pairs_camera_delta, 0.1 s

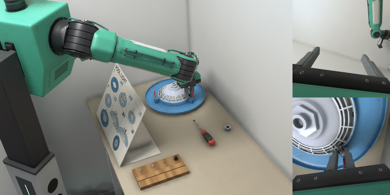R 220 -10 1979, 10 81 57, 91 -31 28, 17. L -213 -264 1788, 92 -37 -10, 36 75 55, 110. Base. Camera 1202, -10 -81 -58

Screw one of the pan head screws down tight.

R: position x=+0 y=-2 z=-1 rotation rx=-0.3 ry=-3.7 rz=-2.8 grip=+5 | L: position x=+0 y=+0 z=+0 | base forward=+0 left=+0 turn_left=+0.0
